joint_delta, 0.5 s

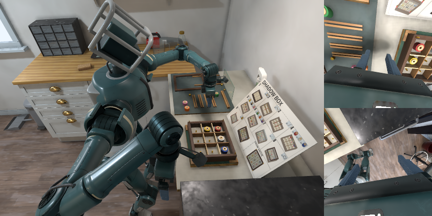R joints 169 80 -133 116 -63 115 -142, 299 -380 309, 0 1 -100, 0 -100 -1, 110. L joints 81 51 -79 111 -97 94 64, 441 211 111, 7 -1 -100, 9 -100 1, 45. Torso joints 439. Base. Camera 355 -660 834, -16 73 -67, 98 17 -5

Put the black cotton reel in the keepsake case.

R500500500500500500500500 L475663528453500449245500 B500500500
